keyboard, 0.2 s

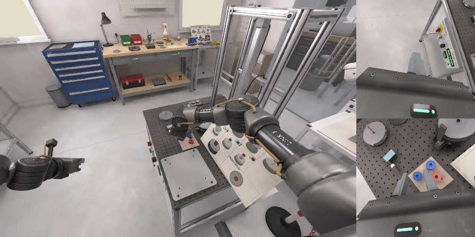R 24 613 582, 8 77 64, 99 0 -13, 40. L -426 537 344, 2 74 67, 100 0 -3, 0. Base. Camera 1479, 0 65 76, 100 0 0

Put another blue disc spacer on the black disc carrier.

R> f23 w6
